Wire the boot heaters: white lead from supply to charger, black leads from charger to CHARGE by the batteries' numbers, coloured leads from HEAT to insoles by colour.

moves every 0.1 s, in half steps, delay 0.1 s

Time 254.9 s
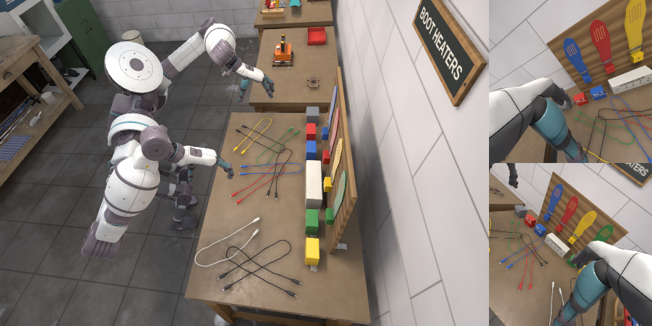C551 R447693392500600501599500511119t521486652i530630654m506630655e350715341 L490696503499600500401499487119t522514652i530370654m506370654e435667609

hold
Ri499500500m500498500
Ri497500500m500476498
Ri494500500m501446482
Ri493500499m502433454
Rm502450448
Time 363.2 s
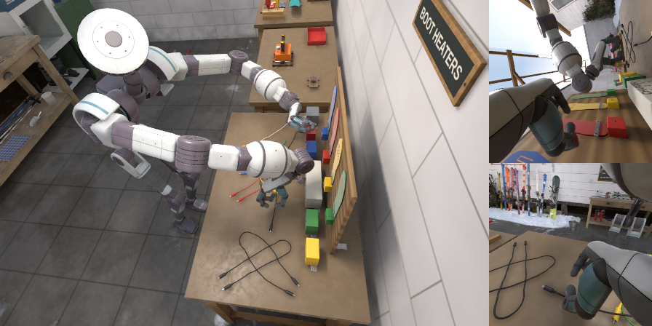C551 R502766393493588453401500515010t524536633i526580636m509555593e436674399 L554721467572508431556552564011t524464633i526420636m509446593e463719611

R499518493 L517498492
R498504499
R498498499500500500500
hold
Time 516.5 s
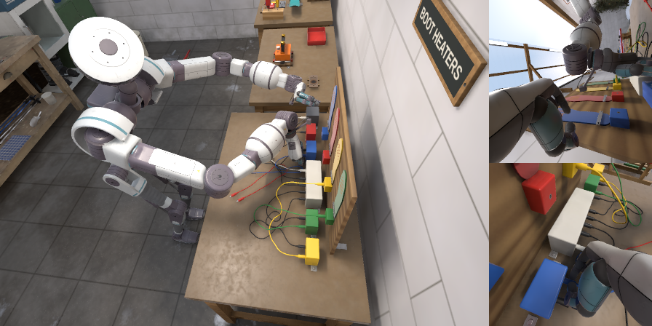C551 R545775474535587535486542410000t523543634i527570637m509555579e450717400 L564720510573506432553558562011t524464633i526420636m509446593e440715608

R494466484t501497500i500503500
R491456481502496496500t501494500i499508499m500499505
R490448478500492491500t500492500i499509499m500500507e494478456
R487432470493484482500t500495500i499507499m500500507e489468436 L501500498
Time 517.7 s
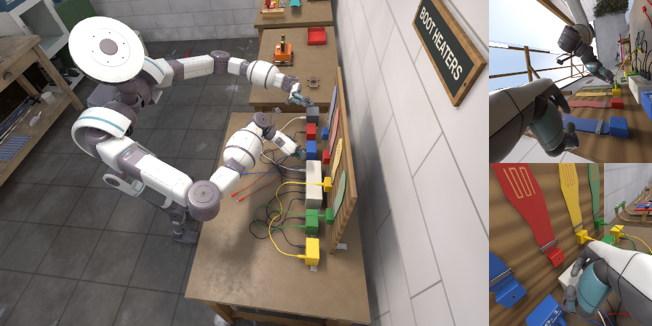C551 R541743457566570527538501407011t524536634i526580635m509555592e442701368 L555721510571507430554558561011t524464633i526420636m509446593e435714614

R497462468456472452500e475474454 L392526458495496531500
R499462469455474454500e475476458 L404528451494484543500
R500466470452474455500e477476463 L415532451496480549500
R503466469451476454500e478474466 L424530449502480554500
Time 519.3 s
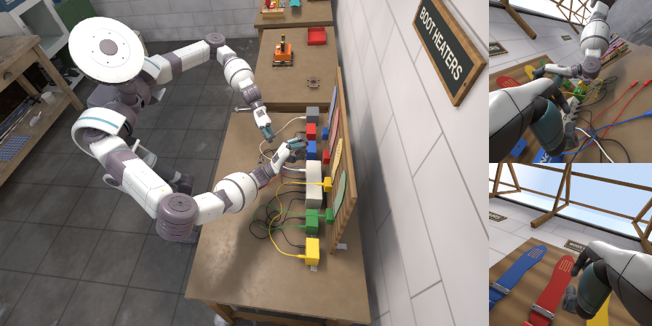C551 R543716436597506522504401509011t524536634i526580635m509555593e427683345 L503747477525589463471544585011t524464633i526420636m509446593e435693621

R518470464444492464500e480480480 L459540449528524556500e573500419
R525466463444494464500e485480485 L456548446527526558500e575518406
R538466460450498469500 L456552446521528560500e570532398
R545466463462502477500 L456556446517526556500
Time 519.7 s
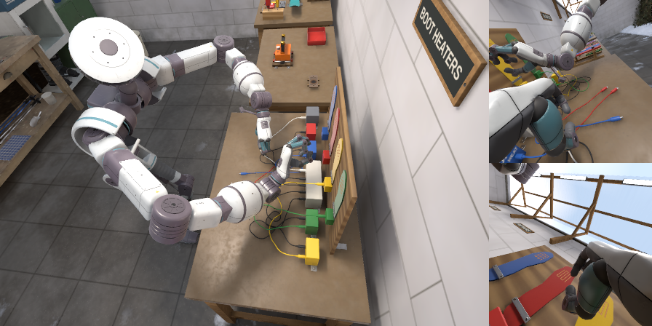C551 R547709430596491526479414546011t524536634i526580635m509555593e424680342 L493756468485597479475517595011t524464633i526420636m509446593e449693605

R540476479480502487500 L456566447512520542500
R529490489492502494500 L460566456508512530500
L472552474505504518500
R503498499500502500500 L487532490503500508500
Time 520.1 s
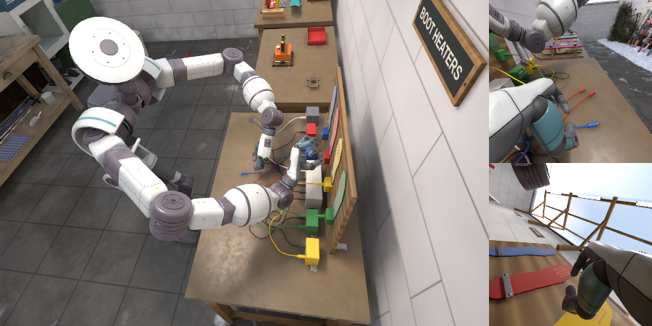C551 R555704425595484527470427561011t524536634i526580635m509555593e426677343 L483768458453588492487502599011t524464633i526420636m509446593e458702587

L495514498
Le503494499
hold
hold
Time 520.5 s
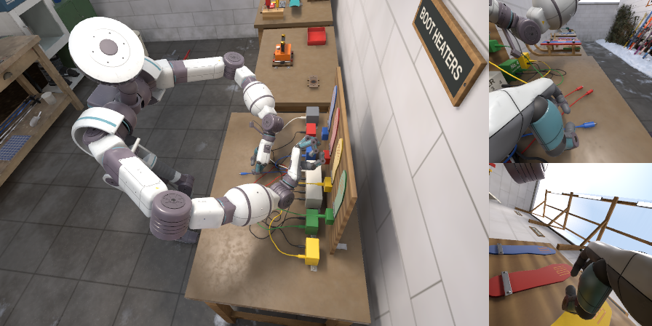C551 R555703425595484527471427561011t524536634i526580635m509555593e426677343 L481772456450586493487500599011t524464633i526420636m509446593e459705585

hold
L495502502500502500500
L487506501500504500500
L476512500500506500500
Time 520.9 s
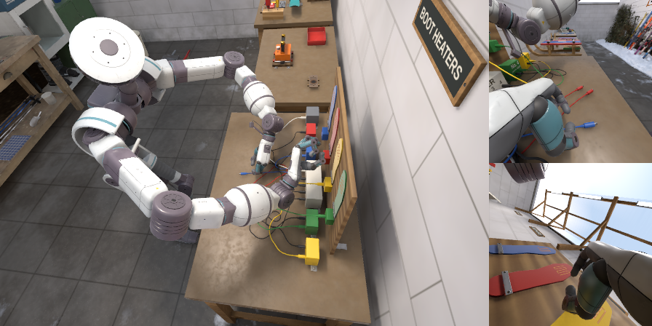C551 R555703425595484527471427561011t524536634i526580635m509555593e426677343 L480773457450586494487500599011t524464633i526420636m509446593e459704585

L470516500500510500500
L467520501500510500500
L470522500500508500500
L474526499
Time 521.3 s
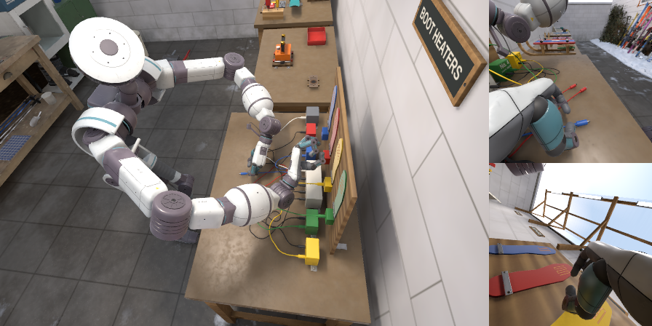C551 R555704425595484527471427561011t524536634i526580635m509555593e426677343 L475776457450586497493500600011t524464633i526420636m509446593e459706585

L476528500500502500500e497508501
L482528501
L489526500
L496522500
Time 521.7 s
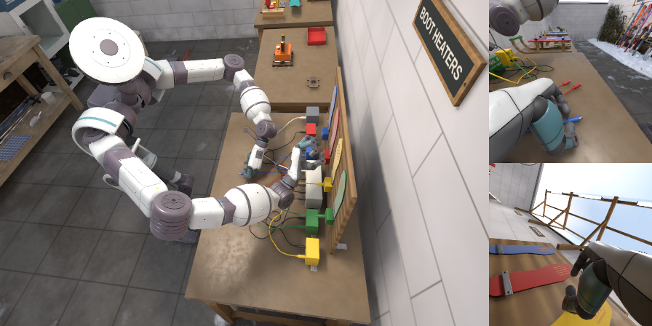C551 R555704425595484527471427561011t524536634i526580635m509555593e426677343 L470781457450586498495500600011t524464633i526420636m509446593e458709585

L500516500
hold
L500506500
hold
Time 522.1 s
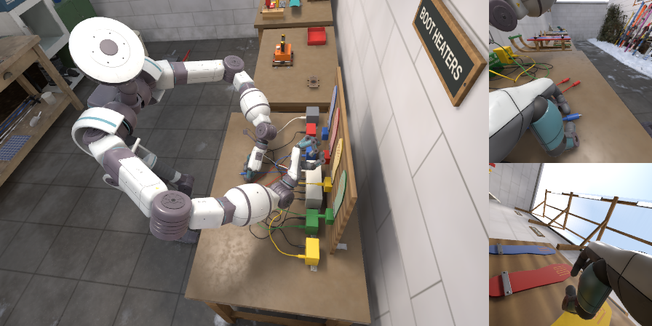C551 R555703425595484527471427561011t524536634i526580635m509555593e426677343 L469784457450586498495500600011t525464633i526420635m509446593e458710584

R502500501
Lt499499500i500502500
Lt499496500i500505500
hold
Li500505500
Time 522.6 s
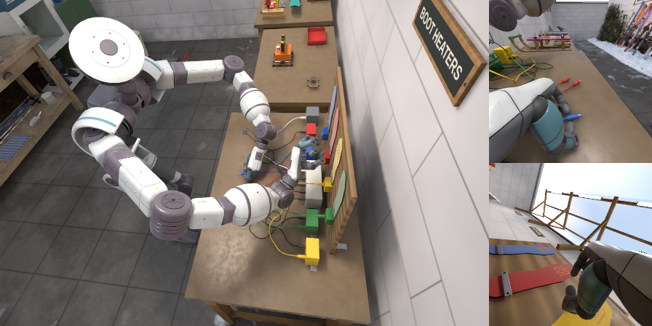C551 R555703425595484527471427561011t524536634i526580635m509555593e426677343 L470784457450586498495500600009t525463633i526423635m509446593e458710584

Lt499497500i500505500
Lt499497500i501505500
Lt499497500i501505500
Lt499496500i501505500
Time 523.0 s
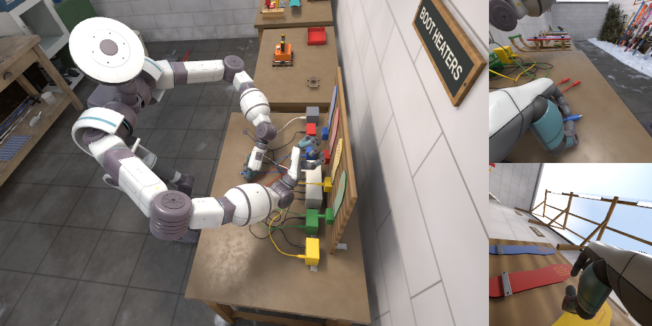C551 R555703425595484527471427561011t524536634i526580635m509555593e426677343 L470784457450587498495500600004t525461633i527428636m509446593e458710584

Lt499496500i500505500
Lt499495500i500501500
Lt499496499i500504498m500500499
Lt500492496i502508495m500500496
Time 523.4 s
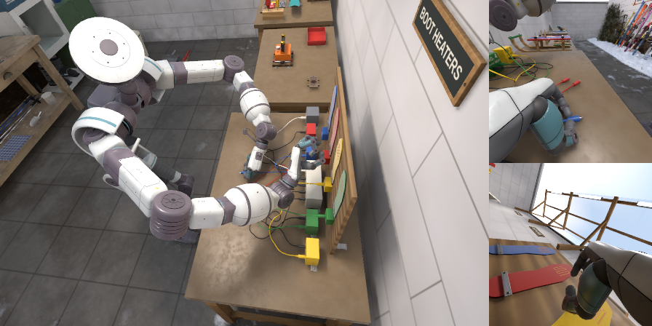C551 R555703425595484527471427561011t524536634i526580635m509555593e426677343 L470784457450587498495500600001t525460633i527431636m509446593e458710584

L498504499t500488495i502512493
L498494499m500500496
L499482497t500487495i502511494m500500496
L501466498t501489496i502510495m500500496
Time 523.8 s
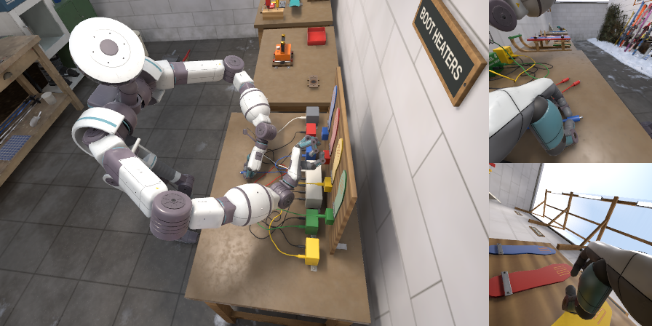C551 R555703425595484527471427561011t524536634i526580635m509555593e426677343 L469783457450586498495500600000t524458633i527433635m509445588e458710585

L500456500t501493497i502507497m500500496e504474506
L499456502t501495498i501506498m500500496e503472508
L500462500m500500496e502478505
L502480501i500506497m500500496
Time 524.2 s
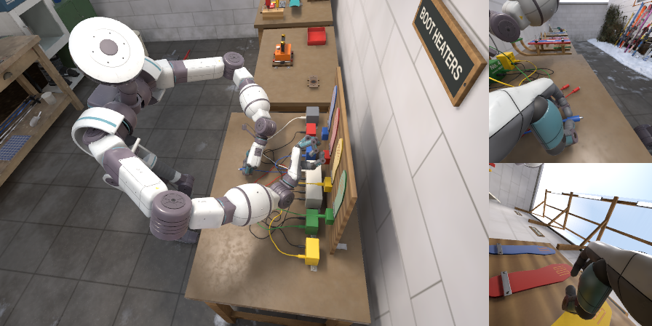C551 R555703425595484527471427561011t524536634i526580635m509555593e426677343 L469775457450587498495500600000t525459633i528432636m509445583e458706586

Lm500500497
L500500500
Lm500499498
hold
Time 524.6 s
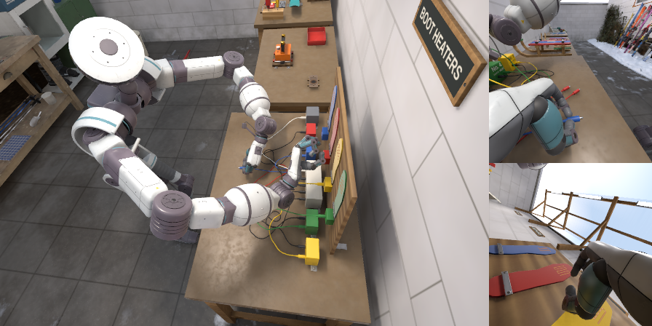C551 R555703425595484527471427561011t524536634i526580635m509555593e426677343 L469773457450586498495500600000t525459633i527433636m509445580e458705586

hold
L510478502
L522452505500496500500
L538422508503480499500t501493497e500446524
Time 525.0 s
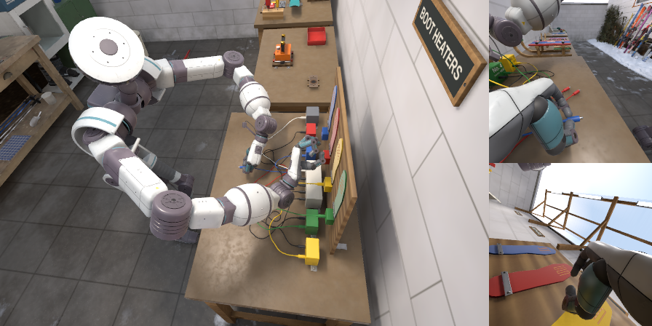C551 R555703425595484527471427561011t524536634i526580635m509555593e426677343 L471770457450586498495500600000t525459633i527433636m509444578e458704586

L544408513506462501500t501494498e494428539
L545408516508444501500e483418552
L541422516508434501500t501493497i501507496e477416556
L535440515508430501500t501491496i502508495e476416549
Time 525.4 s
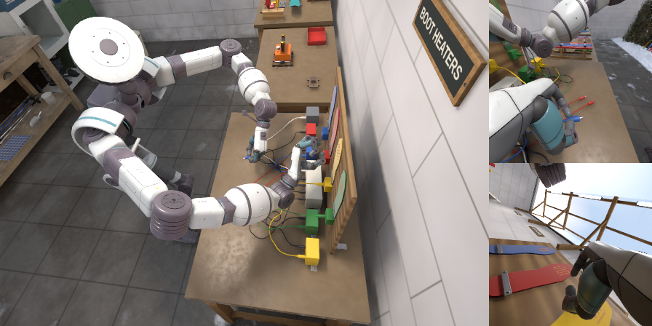C551 R555703425595484527471427561011t524536634i526580635m509555593e426677343 L479753459451586487465495594000t525459633i527433636m509444578e457691593

L533452515507430503500t501490495i502509494e478416539
L531458514507434503500t501488494i502510494
L528466515507436503500t502487494i502511493
L528466515505436502500e484478521
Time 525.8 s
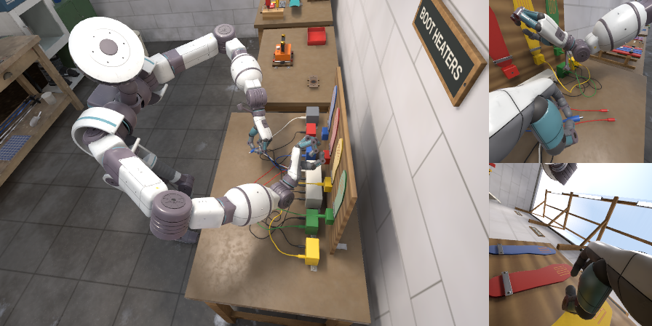C551 R555704425595484527471427561011t524536634i526580635m509555593e426677343 L486743462459586470427489567000t524458633i527433636m509444578e453675601

L530468516503432503500e485522524
L533472519503428503500e491532516
L537472521500424504500e497514501
L537474516500424504500e508500488
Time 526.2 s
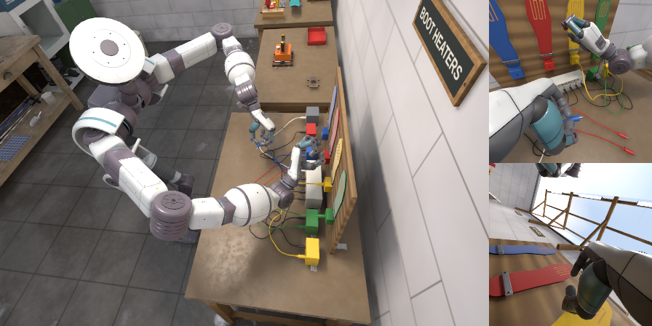C551 R555703425595484527471427561011t524536634i526580635m509555593e426677343 L493737465475586456404485525000t525458633i527433636m509444578e450675606

L537478516498424505500e514498478
L537484516497424507500e520500474
L541484521494424508500e523498469
L541488521491424509500e526498461
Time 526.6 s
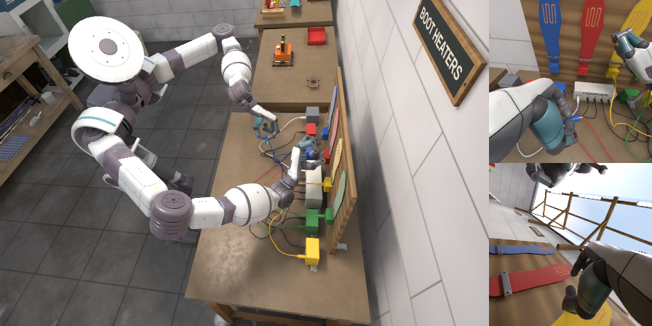C551 R555703425595484527471427561011t524536634i526580635m509555593e426676344 L502732468497584445406480473000t525458633i527433636m509444578e451674603

L543486521491424509500e528498456
L544490520490424509500e530502452
L547496521490426509500e530506448
L552498521487426510500e528508451
